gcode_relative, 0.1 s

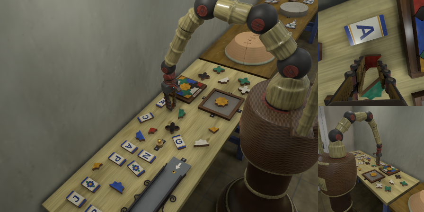R 606 -150 873, -1 0 -100, -58 -81 0, 28. Base. Camera 252 1015 1963, 26 -70 -67, -96 -28 -8

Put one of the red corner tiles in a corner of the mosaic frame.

G91 G1 X-1.5 Y-0.3 Z9.0 A0.0 B0.1 C-1.5 S22.2
